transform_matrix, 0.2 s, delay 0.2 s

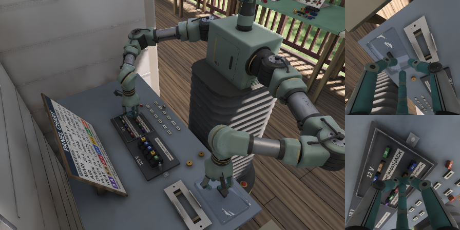R 503 -184 48, 0 0 -100, -100 -7 0, 0, tips 0 -8 147, 6 4 146, -7 3 146. L 403 397 160, 0 0 -100, 100 7 0, 27, tips 0 22 147, 19 -11 147, -19 -11 147. Base. Camera 726 704 901, -33 -64 -69, -89 46 -1
right matrix: 0.068 -0.998 -0.003 0.503 -0.998 -0.068 -0.002 -0.184 0.002 0.003 -1.000 0.048; gripper: 0.000; thumb: 0.000 -0.008 0.147; index: 0.006 0.004 0.146; middle: -0.007 0.003 0.146
left matrix: -0.071 0.997 0.004 0.403 0.997 0.071 -0.001 0.397 -0.002 0.004 -1.000 0.160; gripper: 0.027; thumb: 0.000 0.022 0.147; index: 0.019 -0.011 0.147; middle: -0.019 -0.011 0.147
base: 0.000 0.000 0.000

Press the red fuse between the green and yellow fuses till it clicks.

right matrix: 0.069 -0.998 -0.003 0.500 -0.998 -0.069 -0.002 -0.149 0.001 0.003 -1.000 0.045; thumb: 0.000 -0.004 0.144; index: 0.003 0.003 0.145; middle: -0.004 0.001 0.144
left matrix: -0.071 0.997 0.003 0.403 0.997 0.071 -0.002 0.398 -0.002 0.003 -1.000 0.160; middle: -0.018 -0.011 0.147
